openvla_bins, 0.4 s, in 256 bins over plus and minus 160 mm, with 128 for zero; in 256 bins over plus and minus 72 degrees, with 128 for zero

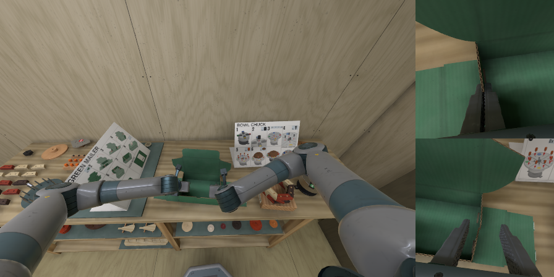R 78 252 718, 4 20 98, 100 6 -6, 55. L -148 283 810, 4 36 93, 100 5 -7, 3. Base. Camera 772, 0 -74 -67

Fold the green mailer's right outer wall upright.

166 171 116 133 129 128 109 129 128 128 128 128 128 0 128 128 128
